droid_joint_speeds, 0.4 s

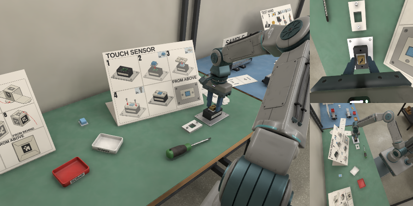R joints 88 53 47 89 -43 58 -106, 359 -486 55, 0 1 -100, 97 -23 0, 37. Torso joints 459. Base. Camera 29 373 636, 50 -67 -54, -79 -61 2

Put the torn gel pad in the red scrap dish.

[0.00, 0.00, 0.00, 0.00, 0.00, 0.00, 0.00, 0.79, 0.000, 0.000, 0.000, 0.000]
